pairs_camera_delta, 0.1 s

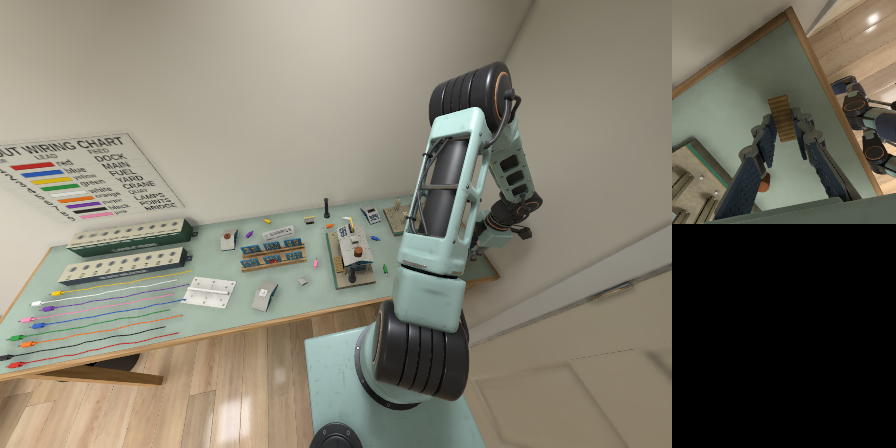R 457 106 777, 0 61 79, -8 79 -61, 23. Base. Head -11 52. Camera 740, 0 -62 -79

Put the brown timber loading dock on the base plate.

position x=-20 y=-42 z=+9 rotation rx=-0.2 ry=-2.4 rz=-2.9 grip=-22 | base forward=+0 left=+0 turn_left=+0.0
